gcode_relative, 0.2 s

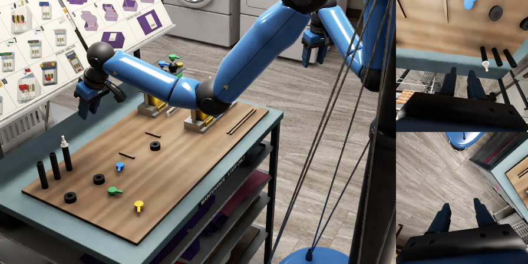R 300 -337 165, 14 -8 -99, 48 88 0, 53. L 658 404 192, 43 1 -90, -2 100 0, 28. Base. Camera -419 1220 941, 53 -66 -54, -79 -61 -3

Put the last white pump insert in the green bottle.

T2 G91 G1 X15.9 Y50.0 Z-9.7 A-0.2 B-0.5 C2.4 S27.7
